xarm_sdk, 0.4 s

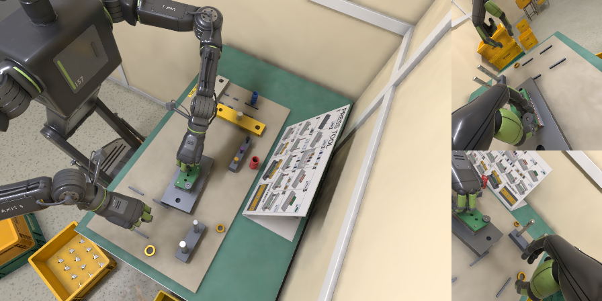R 441 -286 166, -1 0 -100, 97 25 -1, 37, tips 15 20 125, 24 73 126, 6 72 125, -10 40 66, -21 39 60. L 460 -43 86, -1 0 -100, -11 99 0, 17, tips 17 -31 124, 24 -61 126, 6 -64 125, -10 -43 56, -22 -42 51. Base. Camera 719 -380 972, -16 44 -88, 89 46 7
right.set_servo_cartesian([440.9, -286.1, 165.6, -179.6, 0.0, 104.8])
right.set_gripper_position(328)
right.move_thumb(14.8, 20.5, 124.5)
right.move_index(23.6, 72.8, 125.6)
right.move_middle(6.0, 72.4, 125.1)
right.move_ring(-10.0, 40.2, 66.2)
right.move_little(-20.9, 38.8, 59.8)
left.set_servo_cartesian([460.3, -43.2, 85.9, 180.0, -0.4, -173.8])
left.set_gripper_position(147)
left.move_thumb(16.8, -31.0, 124.1)
left.move_index(24.2, -61.2, 125.5)
left.move_middle(6.1, -64.0, 125.3)
left.move_ring(-9.9, -42.8, 56.0)
left.move_little(-21.7, -42.3, 50.9)
base.move(0.0, 0.0, 0.0)

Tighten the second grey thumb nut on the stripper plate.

right.set_servo_cartesian([441.2, -285.9, 165.6, -179.6, 0.1, 104.8])
right.move_thumb(14.9, 19.8, 124.6)
right.move_index(23.6, 73.6, 125.6)
right.move_middle(5.9, 72.7, 124.9)
right.move_ring(-10.0, 40.3, 65.9)
right.move_little(-20.7, 38.8, 59.8)
left.set_servo_cartesian([461.1, -42.6, 92.0, 179.9, -0.4, -174.0])
left.set_gripper_position(20)
left.move_thumb(11.4, -40.1, 121.3)
left.move_index(22.5, -55.1, 123.9)
left.move_middle(6.1, -59.0, 123.4)
left.move_ring(-10.0, -43.1, 56.0)
left.move_little(-21.2, -41.9, 51.2)
